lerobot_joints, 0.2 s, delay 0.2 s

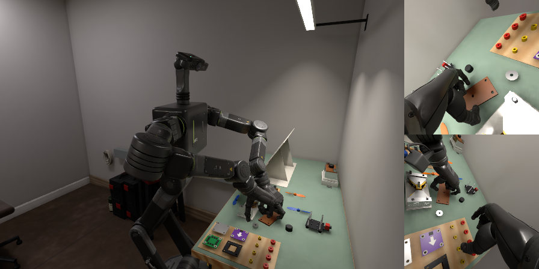R joints 104 69 -124 125 59 -37 36, 393 -231 976, 0 0 -100, 83 56 0, 44, tips 15 6 125, 15 87 125, 6 43 74, -10 40 66, -21 39 60. L joints 74 18 -109 99 32 -57 79, 432 -40 864, -1 0 -100, -89 45 0, 36, tips 15 -12 112, 16 -82 112, 6 -43 74, -10 -40 66, -21 -39 60. Torso joints 380. Base. Camera 437 -945 1463, -34 91 -25, 94 35 0
{"right_j1.pos": 103.5, "right_j2.pos": 69.4, "right_j3.pos": -124.4, "right_j4.pos": 125.4, "right_j5.pos": 58.6, "right_j6.pos": -36.9, "right_j7.pos": 36.3, "right_grip.pos": 45, "right_thumb_x.pos": 14.8, "right_thumb_y.pos": 6.4, "right_thumb_z.pos": 124.5, "right_index_x.pos": 15.0, "right_index_y.pos": 86.8, "right_index_z.pos": 125.5, "right_middle_x.pos": 6.3, "right_middle_y.pos": 43.4, "right_middle_z.pos": 74.0, "right_ring_x.pos": -9.6, "right_ring_y.pos": 40.2, "right_ring_z.pos": 66.1, "right_little_x.pos": -21.0, "right_little_y.pos": 39.1, "right_little_z.pos": 59.9, "left_j1.pos": 74.4, "left_j2.pos": 17.5, "left_j3.pos": -108.6, "left_j4.pos": 99.2, "left_j5.pos": 31.7, "left_j6.pos": -56.7, "left_j7.pos": 78.9, "left_grip.pos": 37, "left_thumb_x.pos": 14.9, "left_thumb_y.pos": -11.9, "left_thumb_z.pos": 112.0, "left_index_x.pos": 15.6, "left_index_y.pos": -82.0, "left_index_z.pos": 112.4, "left_middle_x.pos": 6.3, "left_middle_y.pos": -43.5, "left_middle_z.pos": 74.3, "left_ring_x.pos": -9.8, "left_ring_y.pos": -40.1, "left_ring_z.pos": 66.2, "left_little_x.pos": -21.4, "left_little_y.pos": -39.1, "left_little_z.pos": 59.5, "t1.pos": 379.7, "forward.pos": 0.0, "left.pos": 0.0, "turn_left.pos": 0.0}

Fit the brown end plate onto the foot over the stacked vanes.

{"right_j1.pos": 103.5, "right_j2.pos": 69.3, "right_j3.pos": -124.4, "right_j4.pos": 125.3, "right_j5.pos": 58.6, "right_j6.pos": -36.8, "right_j7.pos": 36.3, "right_grip.pos": 46, "right_thumb_x.pos": 14.8, "right_thumb_y.pos": 5.8, "right_thumb_z.pos": 124.5, "right_index_x.pos": 15.0, "right_index_y.pos": 86.1, "right_index_z.pos": 125.5, "right_middle_x.pos": 6.3, "right_middle_y.pos": 43.4, "right_middle_z.pos": 73.9, "right_ring_x.pos": -9.6, "right_ring_y.pos": 40.3, "right_ring_z.pos": 66.1, "right_little_x.pos": -21.3, "right_little_y.pos": 39.6, "right_little_z.pos": 59.4, "left_j1.pos": 72.7, "left_j2.pos": 17.0, "left_j3.pos": -109.0, "left_j4.pos": 97.4, "left_j5.pos": 30.2, "left_j6.pos": -55.7, "left_j7.pos": 78.8, "left_grip.pos": 37, "left_thumb_x.pos": 14.6, "left_thumb_y.pos": -12.1, "left_thumb_z.pos": 111.8, "left_index_x.pos": 15.0, "left_index_y.pos": -82.2, "left_index_z.pos": 113.2, "left_middle_x.pos": 6.3, "left_middle_y.pos": -43.5, "left_middle_z.pos": 74.9, "left_ring_x.pos": -10.2, "left_ring_y.pos": -40.0, "left_ring_z.pos": 65.8, "left_little_x.pos": -21.0, "left_little_y.pos": -39.1, "left_little_z.pos": 59.4, "t1.pos": 379.7, "forward.pos": 0.0, "left.pos": 0.0, "turn_left.pos": 0.0}
